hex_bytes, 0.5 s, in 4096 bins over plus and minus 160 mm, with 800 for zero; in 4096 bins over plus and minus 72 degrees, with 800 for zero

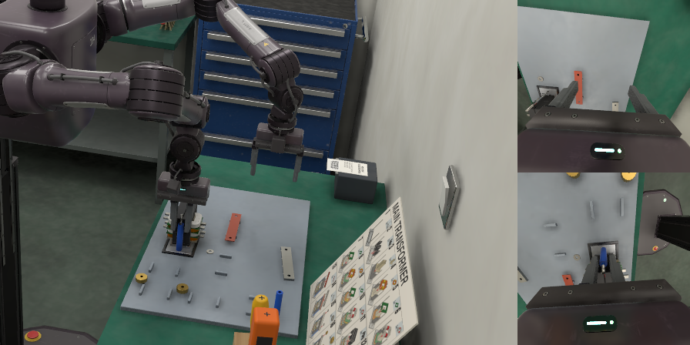R -75 894 1432, 0 100 -1, -99 0 11, 20. L 137 828 1613, 0 100 0, 99 0 -10, 95. Base. Camera 975, 5 46 89, 99 -12 0

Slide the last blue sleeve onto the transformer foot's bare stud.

8097F854E800800807D06800800800800800800239800800800
